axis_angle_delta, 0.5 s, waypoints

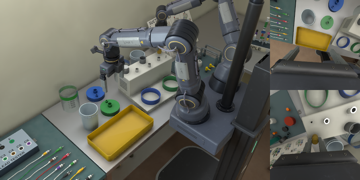R 509 -139 187, -1 0 -100, 28 96 0, 23. L 350 378 317, 0 -1 -100, 17 -99 0, 110. Base. Camera -383 999 1121, 52 -54 -66, -72 -70 0

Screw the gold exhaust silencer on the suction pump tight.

right position: 0.0 0.0 0.0; rotation: -0.01 -0.03 -1.00 11.5; gripper: 1.8
left position: 0.0 0.0 0.0
base: 0.0 0.0 0.0
